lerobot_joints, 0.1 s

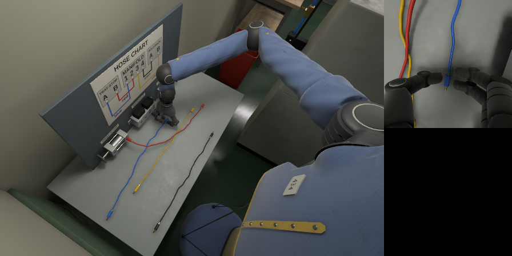R joints 73 49 -97 102 -72 -15 139, 688 -304 16, 0 1 -100, 100 3 0, 21, tips 0 -22 159, 15 22 160, -15 21 160. Torso joints 878. Base. Camera 383 207 1011, 13 -49 -86, -86 -49 15
{"j1.pos": 72.7, "j2.pos": 48.8, "j3.pos": -97.3, "j4.pos": 101.8, "j5.pos": -71.7, "j6.pos": -15.1, "j7.pos": 139.3, "grip.pos": 14, "thumb_x.pos": 0.0, "thumb_y.pos": -22.3, "thumb_z.pos": 158.5, "index_x.pos": 15.2, "index_y.pos": 21.5, "index_z.pos": 160.2, "middle_x.pos": -15.2, "middle_y.pos": 21.4, "middle_z.pos": 160.2, "t1.pos": 878.3, "forward.pos": 0.0, "left.pos": 0.0, "turn_left.pos": 0.0}

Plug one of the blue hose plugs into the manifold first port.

{"j1.pos": 72.2, "j2.pos": 48.5, "j3.pos": -96.8, "j4.pos": 101.0, "j5.pos": -72.2, "j6.pos": -15.2, "j7.pos": 143.8, "grip.pos": 14, "thumb_x.pos": 0.0, "thumb_y.pos": -22.6, "thumb_z.pos": 158.2, "index_x.pos": 15.2, "index_y.pos": 21.5, "index_z.pos": 160.3, "middle_x.pos": -15.2, "middle_y.pos": 21.5, "middle_z.pos": 160.2, "t1.pos": 878.3, "forward.pos": 0.0, "left.pos": 0.0, "turn_left.pos": 0.0}
